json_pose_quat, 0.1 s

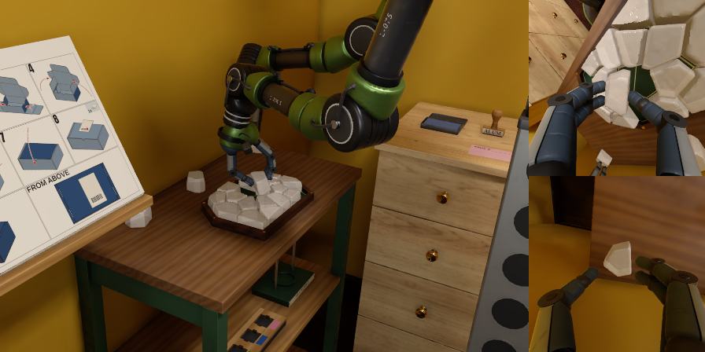R 661 -307 56, 0 0 -100, -29 96 0, 52, tips 0 -35 146, 12 34 147, -12 33 147. L 475 -4 77, -31 -31 -90, 69 58 -44, 27, tips 0 23 145, 12 -22 147, -12 -22 147. Base. Camera -119 1072 641, 43 -80 -42, -87 -49 4
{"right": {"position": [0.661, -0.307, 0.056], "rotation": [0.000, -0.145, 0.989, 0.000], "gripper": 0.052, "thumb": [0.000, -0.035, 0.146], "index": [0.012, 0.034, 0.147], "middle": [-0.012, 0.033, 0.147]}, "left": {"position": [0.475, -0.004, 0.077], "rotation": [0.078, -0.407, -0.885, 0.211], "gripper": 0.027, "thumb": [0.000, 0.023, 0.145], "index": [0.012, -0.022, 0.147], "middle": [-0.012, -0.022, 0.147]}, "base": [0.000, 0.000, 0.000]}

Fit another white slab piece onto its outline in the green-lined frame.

{"right": {"position": [0.661, -0.307, 0.037], "rotation": [0.000, -0.146, 0.989, 0.001], "middle": [-0.012, 0.034, 0.147]}, "left": {"position": [0.475, -0.005, 0.056], "rotation": [0.077, -0.406, -0.886, 0.211], "gripper": 0.013, "thumb": [0.000, 0.013, 0.142], "index": [0.012, -0.013, 0.145], "middle": [-0.012, -0.014, 0.144]}}
